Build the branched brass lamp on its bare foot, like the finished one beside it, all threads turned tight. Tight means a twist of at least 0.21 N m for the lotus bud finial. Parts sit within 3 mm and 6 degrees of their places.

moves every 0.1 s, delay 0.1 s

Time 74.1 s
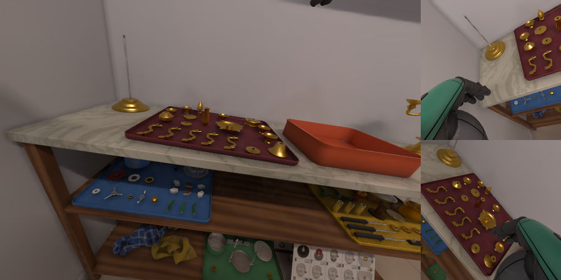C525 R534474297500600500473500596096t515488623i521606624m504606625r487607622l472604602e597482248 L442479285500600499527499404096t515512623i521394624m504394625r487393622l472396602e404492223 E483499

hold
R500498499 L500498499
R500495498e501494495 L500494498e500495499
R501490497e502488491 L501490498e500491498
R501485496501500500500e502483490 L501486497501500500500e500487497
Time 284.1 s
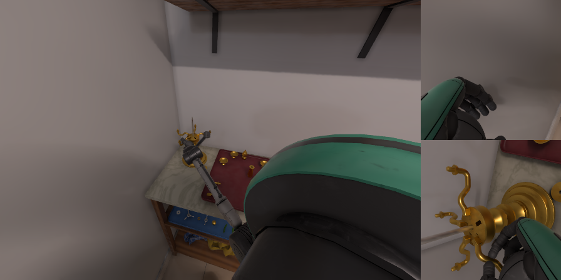C535 R466612404435499576545580540000t519535607i518556609m507545562r490543556l478542551e529611288 L415657232500600494569496427039t515480624i521426625m504426626r488425622l472424609e481598150 E454534

Rt500497500i500502499
Rt500492501i499510499m500499504r500499504l501498502
Rt499493501i498512499m500499506l500499502
Rt499497500i499507500m500500506r500498507l500498505
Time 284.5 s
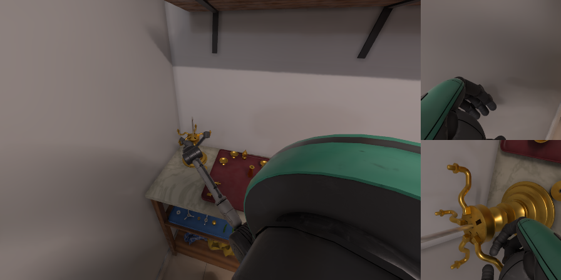C535 R466611403435499576545580540010t518529607i518564608m507544565r490542558l478541552e529611288 L415657232500600494569496427039t515480624i521426625m504426626r488425622l472424609e481598150 E454534

Rt499500499i500501500m500500506
Rm500500505r500501503
Rm500499504r500500502l501500502
Ri500499500r500500502
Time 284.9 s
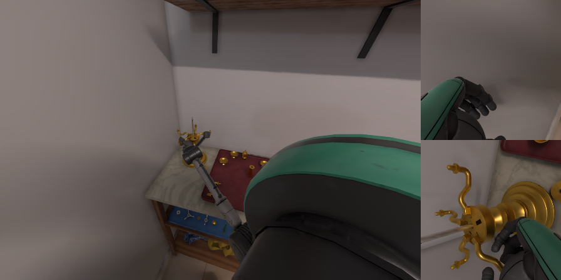C535 R466612403435499576545580540013t517527606i517567608m507544572r490541563l478539557e529611288 L415657232500600494569496427039t515480624i521426625m504426626r488425622l472424609e481598150 E454534

Rl500500502
Rr500499501l500500502
R504499496t500501500i500499500
R512498487t500503499i500496499m500500499r500500499l501500499
R516493477t500501500i500499500m500500501r500500501l501500500
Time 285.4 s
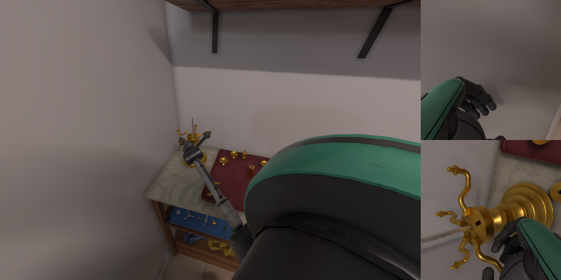C535 R468611402435499576545580540012t517528606i517566608m507543574r490540566l479539559e530611287 L415657232500600494569496427039t515480624i521426625m504426626r488425622l472424609e481598150 E454534

R515485469t500503499i500497499m500500499r500500499l500500499e517505477
R514479466501497499500t500500501i500501500m500501501r500500501l500500501
R515478467503492496500
R515481473504488493500
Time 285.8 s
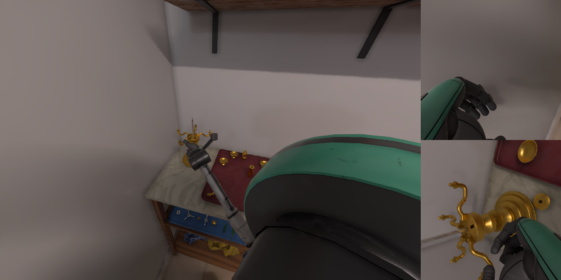C535 R474605389432499574545579542009t517530606i518564607m507544574r490540566l479539559e537614278 L415657232500600494569496427039t515480624i521426625m504426626r488425622l472424609e481598150 E454534

R515486481505486492500
R514490486506484491500i500499500e548491506
R513492489506483490500e551486510
R515493490507482489500e554480512
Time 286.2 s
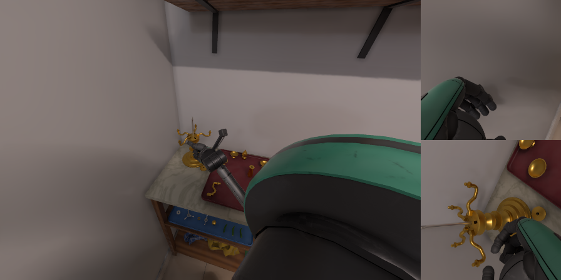C535 R480599381419504558544570557010t517529607i518565608m507544574r490540566l479539560e554612277 L415657232500600494569496427039t515480624i521426625m504426626r488425622l472424609e481598150 E454534

R517492489508479488500
R517492488508477487500
R517491488508477486500
R517493488509476486500
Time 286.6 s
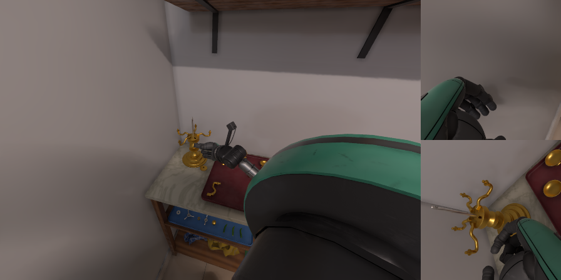C535 R486596375406515532534555576010t517529607i518564608m507544574r490540566l479539560e578600282 L415657232500600494569496427039t515480624i521426625m504426626r488425622l472424609e481598150 E454534

R516495489510476487500
R514497490510476488500
R512499491510476488500e524456511
R511501493511477489500e511477505
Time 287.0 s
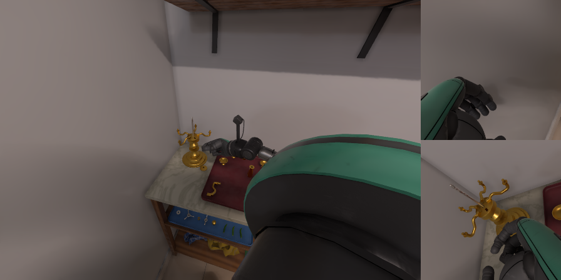C535 R493595369405531501513537592010t517529607i518564608m507544574r490540566l479539560e598578289 L415657232500600494569496427039t515480624i521426625m504426626r488425622l472424609e481598150 E454534

R511503495512477490500e501498499
R510507495512476491500e494513498
R508508495512475492500e492513503
R506512496513475492500e492509509
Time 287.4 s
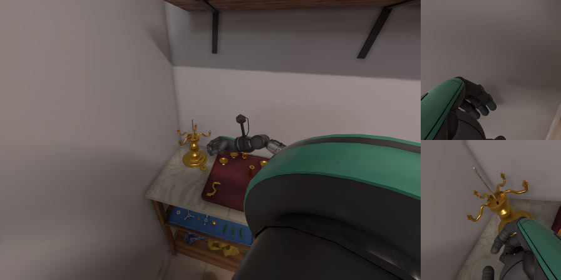C535 R498597366414546477485521597010t517529607i518564608m507544574r490540566l479539560e600574290 L415657232500600494569496427039t515480624i521426625m504426626r488425622l472424609e481598150 E454534

R505514497514475493500
R504517498514475494500
R503520500513475494500
R502522501514475495500
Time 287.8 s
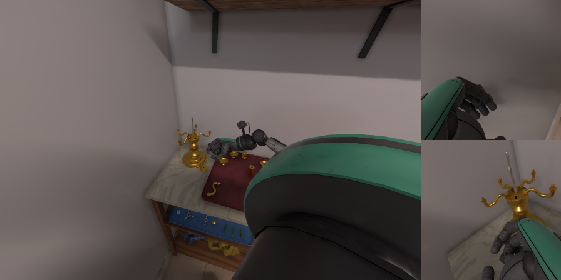C535 R500604364431560458452506587010t517529607i518564608m507544574r490540566l479539560e596578294 L415657232500600494569496427039t515480624i521426625m504426626r488425622l472424609e481598150 E454534

R502523501514475496500
R502523500514475496500
R501522500514475496500
R501523500514475496500
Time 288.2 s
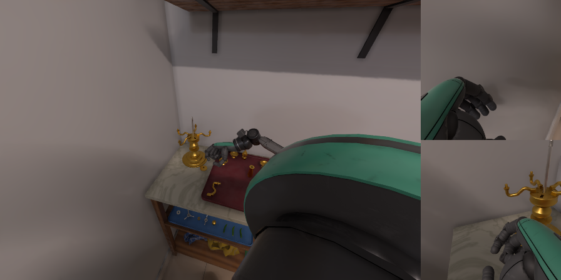C535 R502615364453572450423494564010t517529607i518564608m507544574r490540566l479539560e591579303 L415657232500600494569496427039t515480624i521426625m504426626r488425622l472424609e481598150 E454534

R501523500514475496500e487495523
R502523500514475496500
R502523499514475496500
R501523499514475496500
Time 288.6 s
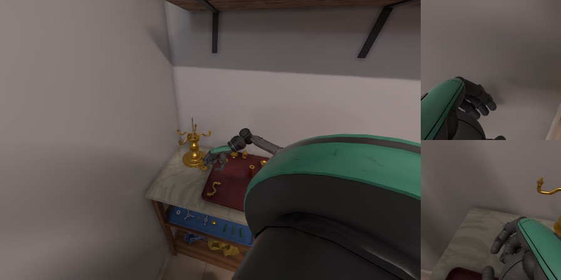C535 R503625364475584452405489530010t517529607i518564608m507544574r490540566l479539560e585578312 L415657232500600494569496427039t515480624i521426625m504426626r488425622l472424609e481598150 E454534

R501523499514475496500
R502522499513476496500
R502522498513477496500
R501520498512479497500
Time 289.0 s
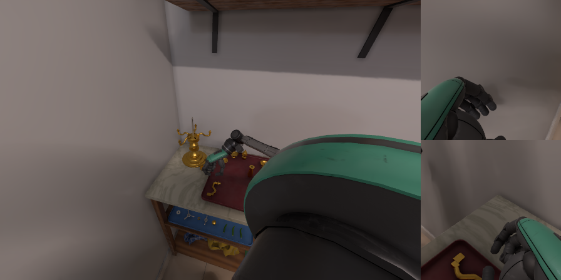C535 R505635364496593465401492492010t517529607i518564608m507544574r490540566l479539560e578579318 L415657232500600494569496427039t515480624i521426625m504426626r488425622l472424609e481598150 E454534

R501517498510482497500
R501513499508485498500
R501510499506489498500
R501506499503493499500
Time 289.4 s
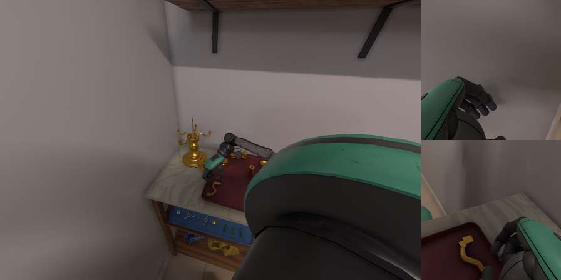C535 R506642364506597478406499466010t517529607i518564608m507544574r490540566l479539560e573580320 L415657232500600494569496427039t515480624i521426625m504426626r488425622l472424609e481598150 E454534

hold
hold
hold
R500507494501501500500
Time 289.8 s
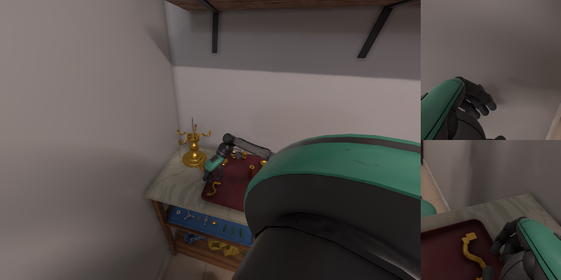C535 R506643364508598480407500463010t517529607i518564608m507544574r490540566l479539560e572580321 L415657232500600494569496427039t515480624i521426625m504426626r488425622l472424609e481598150 E454534

R500514488
R501517487500501500500
R500515490500501500500
R500513494500501500500
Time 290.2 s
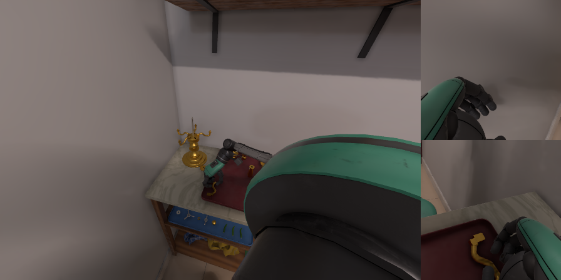C535 R506649360508598481407500464010t517529607i518564608m507544574r490540566l479539560e574582319 L415657232500600494569496427039t515480624i521426625m504426626r488425622l472424609e481598150 E454534

R500511498
hold
R500502500
hold
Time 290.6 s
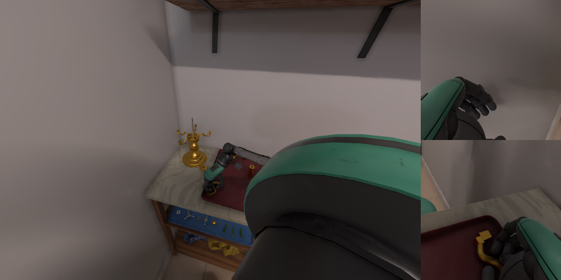C535 R506653359507598481407500465010t518529607i518564608m507544574r490540566l479539560e574583317 L415657232500600494569496427039t515480624i521426625m504426626r488425622l472424609e481598150 E454534

Rt500500499
hold
Rt500503499i500498500
Rt500505500i501495500
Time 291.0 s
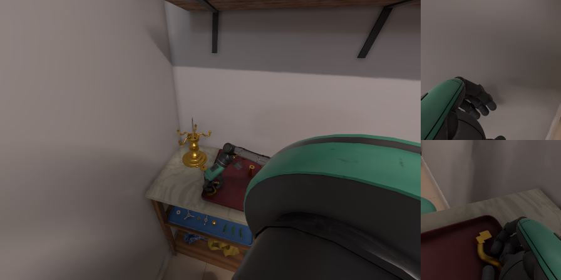C535 R506653359507598481406500465010t518530606i518564608m507544574r490540566l479539560e574583317 L415657232500600494569496427039t515480624i521426625m504426626r488425622l472424609e481598150 E454534

hold
Ri500495500
Ri500495500
Rt499502500i500495500
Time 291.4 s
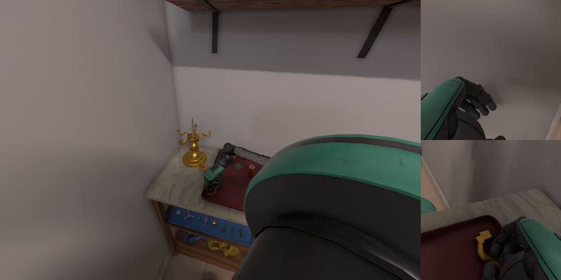C535 R506653359507598481407500465002t518534606i518558608m507544574r490540566l479539560e574583317 L415657232500600494569496427039t515480624i521426625m504426626r488425622l472424609e481598150 E454534

Rt500501500i501495500
Rt500500499i500499499
Rt500502498i500497497m500500498r500500498l500500498
Rt501505497i501496496m500500497r500500497
Rm500500497l501500497
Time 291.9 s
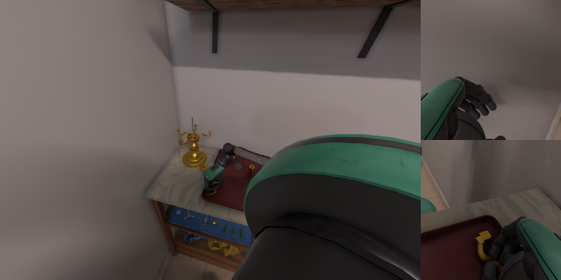C535 R506653359507598481407500464000t518535606i519555607m507544573r490540565l479539559e574583317 L415657232500600494569496427039t515480624i521426625m504426626r488425622l472424609e481598150 E454534

Rt501506498i501495498m500500497r500500497
Rt500505498m500500497r500500497l501501497
Rm500500497r500500497
Rt500505498i501495498m500500497r500500497l500500498
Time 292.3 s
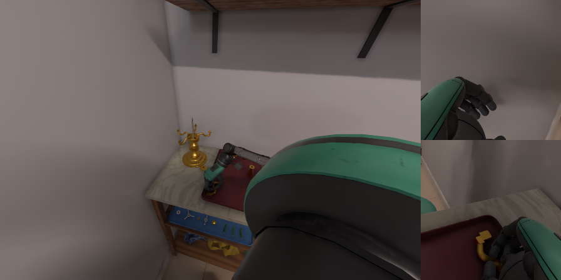C535 R506653359507598481407500465000t518536605i519555607m507544569r490540561l479540555e573583317 L415657232500600494569496427039t515480624i521426625m504426626r488425622l472424609e481598150 E454534

R500499500m500500497r500500497l500500498
R500495500
R500489500t501506498i501494498m500500497r499501498l500501498
R500480500
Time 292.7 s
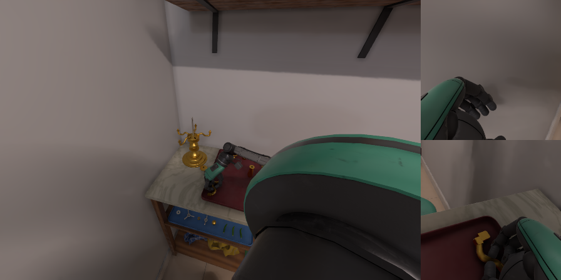C535 R506651359507598481407500465000t518536606i519555608m507544566r491540558l479540553e574583317 L415657232500600494569496427039t515480624i521426625m504426626r488425622l472424609e481598150 E454534

R500473500
R500466500i501494496m500501498r500501499l500501499
R500463499e511481505
R500467500
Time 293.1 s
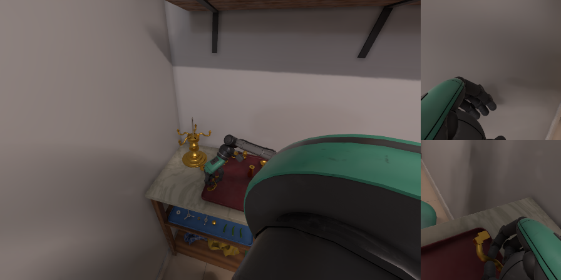C535 R506641359507598481407500465000t518536606i520554608m507545563r490541557l478541552e577579318 L415657232500600494569496427039t515480624i521426625m504426626r488425622l472424609e481598150 E454534

R500475500i500494496r500501499
R499487500
hold
R500499500
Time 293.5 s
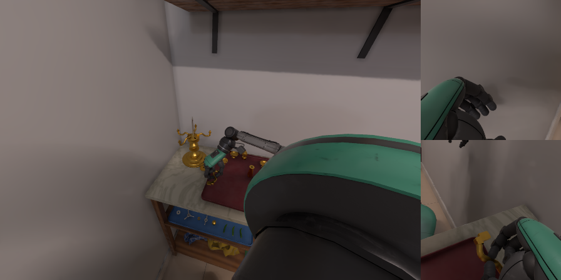C535 R506631359507598481407500464000t518536606i519554608m507545562r490542556l478542551e580573320 L415657232500600494569496427039t515480624i521426625m504426626r488425622l472424609e481598150 E454534

hold
R500499501499501500500
R499498504496504499500
R497496507493507499500
R496493511489511499500
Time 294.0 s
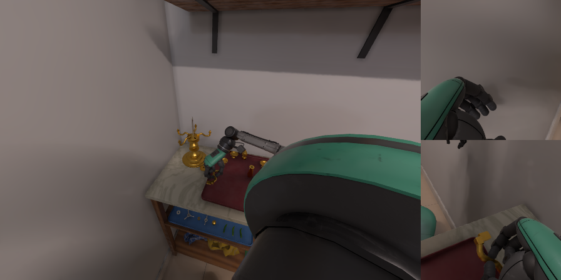C535 R506631359507597478406500467000t518536606i519554608m507545562r490542556l478542551e579574320 L415657232500600494569496427039t515480624i521426625m504426626r488425622l472424609e481598150 E454534

R495492514486514498500
R494491516484517497500
R493490517482519497500
R494490518481520497500
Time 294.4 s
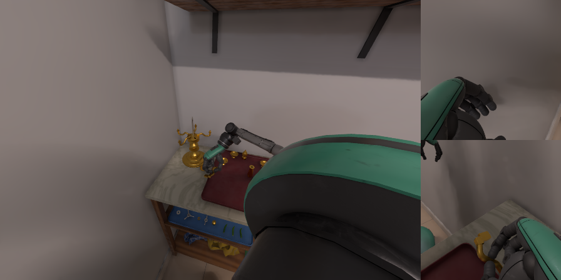C535 R504627364504591458401498486000t518536606i519554608m507545562r490542556l478542551e573576323 L415657232500600494569496427039t515480624i521426625m504426626r488425622l472424609e481598150 E454534

R494490518481520497500
R494490518482520498500
R494490518482520498500
R495490517481520497500
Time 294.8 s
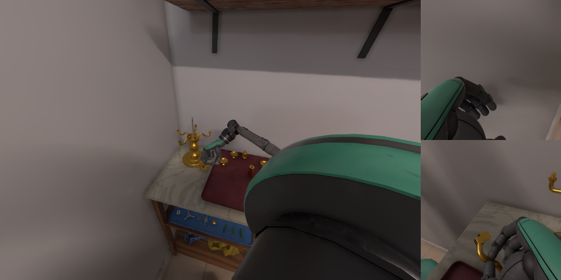C535 R501623370493578437401501512000t518536606i519554608m507545562r490542556l478542551e565578327 L415657232500600494569496427039t515480624i521426625m504426626r488425622l472424609e481598150 E454534

R495491517481520497500
R495491516481520497500
R495490516481519497500
R495490516482519498500
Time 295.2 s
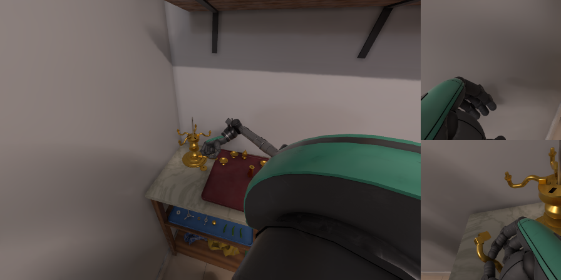C535 R497618377473555421410515542000t518536606i519554608m507545562r490542556l478542551e560578329 L415657232500600494569496427039t515480624i521426625m504426626r488425622l472424609e481598150 E454534

R495491516482520498500
R495491515481520497500
R495490514481520497500
R495490514481520497500
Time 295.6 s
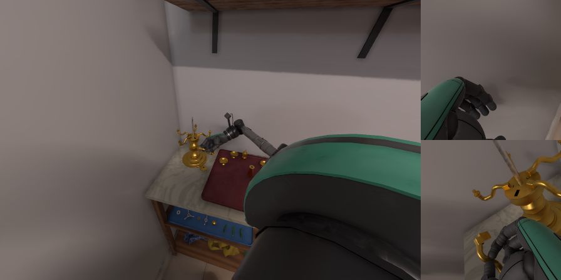C535 R494613384451534420426532559000t518536606i519554608m507545562r490542556l478542551e559578329 L415657232500600494569496427039t515480624i521426625m504426626r488425622l472424609e481598150 E454534

R495490514481520498500e511498497
R495490514481520498500
R495490513481520497500
R494490513481519497500
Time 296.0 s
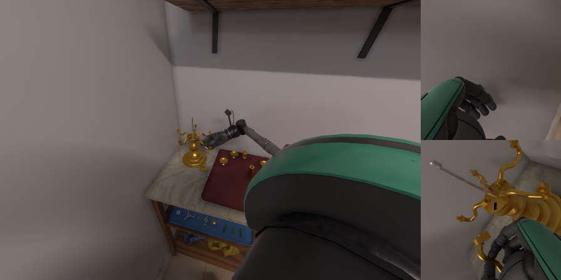C535 R491608390430515430446553565000t518536606i519554608m507545562r490542556l478542551e563577328 L415657232500600494569496427039t515480624i521426625m504426626r488425622l472424609e481598150 E454534

R494491511482518498500
R496492510485516498500
R497493508488513498500
R497494506491510499500
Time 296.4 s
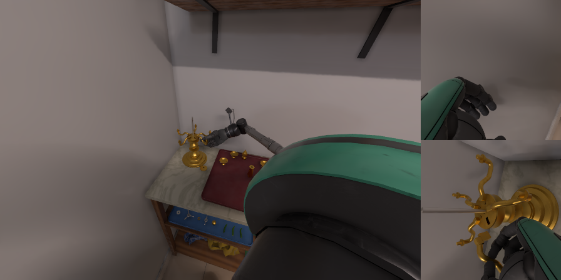C535 R489604396414502448465571561000t518536606i519554608m507545562r490542556l478542551e568577326 L415657232500600494569496427039t515480624i521426625m504426626r488425622l472424609e481598150 E454534

R498495504493507500500
R499497502496504500500
R499499501
hold
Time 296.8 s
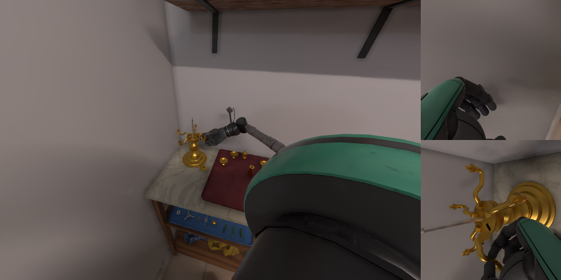C535 R487602399409498458472578557000t518536606i519554608m507545562r490542556l478542551e570576325 L415657232500600494569496427039t515480624i521426625m504426626r488425622l472424609e481598150 E454534

hold
R496502502500502499500
R493503504500504499500
R492503505500505499500
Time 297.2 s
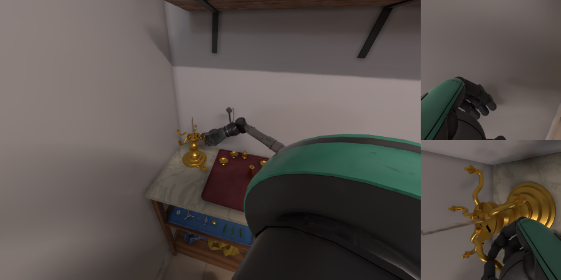C535 R486603399408499460474578557000t518536606i519554608m507545562r490542556l478542551e570576325 L415657232500600494569496427039t515480624i521426625m504426626r488425622l472424609e481598150 E454534

R493503504500505499500
R495503502
R497504500
R498503499
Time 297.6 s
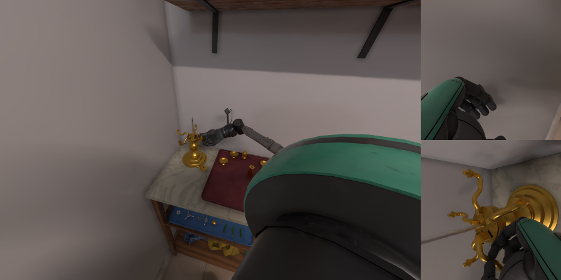C535 R484604401406499465478578558000t518536606i519554608m507545562r490542556l478542551e570576325 L415657232500600494569496427039t515480624i521426625m504426626r488425622l472424609e481598150 E454534

R499503499
R499502499
R500502499
R500503499
